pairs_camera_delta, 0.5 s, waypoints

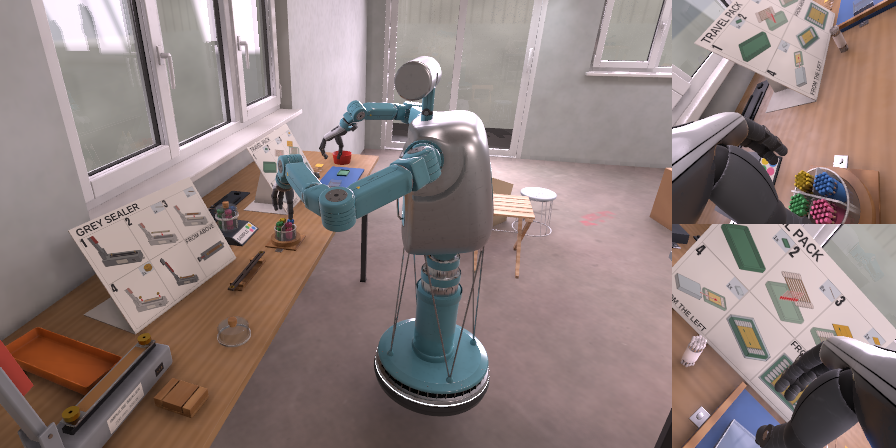R -17 -297 1951, 1 90 43, -98 -7 17, 40, tips 15 19 124, 21 74 125, 5 74 125. L -176 -45 1531, 0 90 43, 50 38 -78, 80, tips 15 1 124, 21 -94 126, 4 -94 126. Base. Camera 741, -1 -90 -43

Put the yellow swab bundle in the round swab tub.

R: position x=+0 y=+0 z=+0 rotation rx=-0.6 ry=-0.1 rz=+0.5 grip=+1 thumb thumb_x=+0 thumb_y=+0 thumb_z=+0 index index_x=+0 index_y=+0 index_z=+0 middle middle_x=+0 middle_y=+0 middle_z=+0 | L: position x=+0 y=+19 z=+9 rotation rx=+0.1 ry=-0.3 rz=-0.6 thumb thumb_x=+0 thumb_y=+0 thumb_z=+0 index index_x=+0 index_y=+0 index_z=+0 middle middle_x=+0 middle_y=+0 middle_z=+0 | base forward=+0 left=+0 turn_left=+0.0
